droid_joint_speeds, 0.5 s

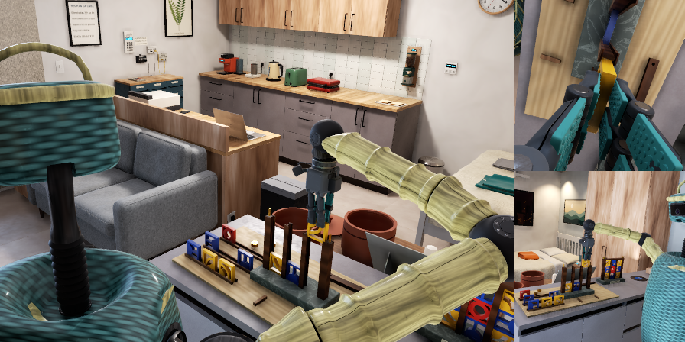R joints 126 62 71 109 110 98 -10, 657 -348 280, 0 0 -100, 83 -56 -1, 11. Torso joints 688. Base. Camera -429 -320 821, 93 12 -36, 15 -99 4

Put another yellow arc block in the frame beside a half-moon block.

[-0.06, 0.02, 0.03, 0.02, -0.03, -0.02, 0.01, 1.00, 0.001, 0.000, 0.000, 0.000]
